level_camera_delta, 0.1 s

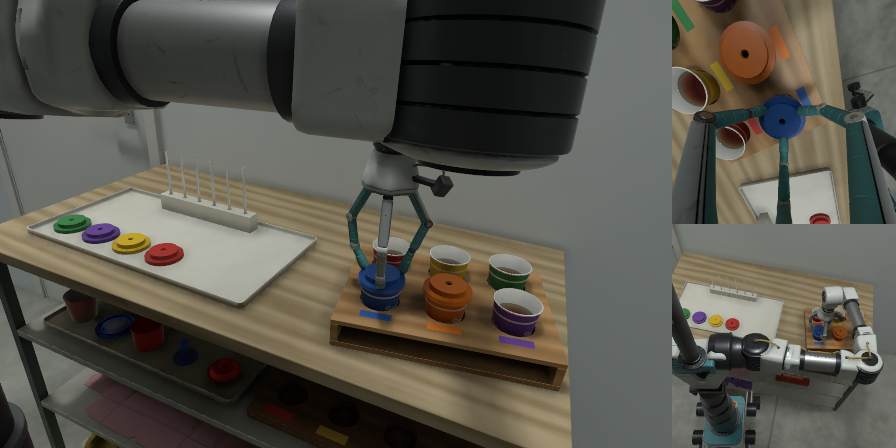R 90 373 604, 1 100 1, -94 1 -33, 53, tips 0 -35 199, 27 14 198, -28 16 198. Base. Camera 478, 2 43 90, 100 -5 0

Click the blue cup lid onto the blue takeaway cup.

R501499499499500501485t500503500i498500501m503499500 B500500500
